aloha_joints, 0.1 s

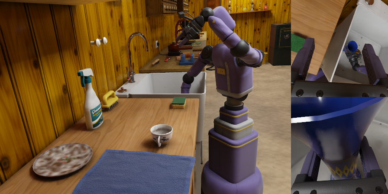R joints 33 41 -97 58 -73 -66 -19, 386 -270 85, 99 -5 -14, -5 -100 0, 50. L joints 116 22 -52 75 85 -89 35, 458 17 635, 55 -52 -65, -47 -84 28, 68. Torso joints 270. Camera 1198 953 761, -46 -83 -33, -86 51 -9
[2.032, 0.384, -0.906, 1.316, 1.477, -1.559, 0.616, 1.00, 0.571, 0.710, -1.695, 1.006, -1.275, -1.145, -0.340, 0.74, 0.270]

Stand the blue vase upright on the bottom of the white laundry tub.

[2.032, 0.382, -0.906, 1.313, 1.476, -1.558, 0.615, 1.00, 0.567, 0.691, -1.696, 0.968, -1.280, -1.141, -0.321, 0.59, 0.270]
